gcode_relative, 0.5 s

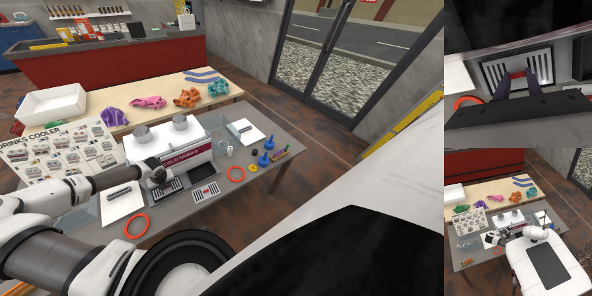R 692 25 47, 18 1 -98, 1 -100 0, 31. Base. Camera 238 -40 741, 58 -34 -74, -51 -86 0

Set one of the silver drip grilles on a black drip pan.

G91 G1 X0.4 Y-0.2 Z0.2 A0.4 B-0.3 C0.0 S50.7
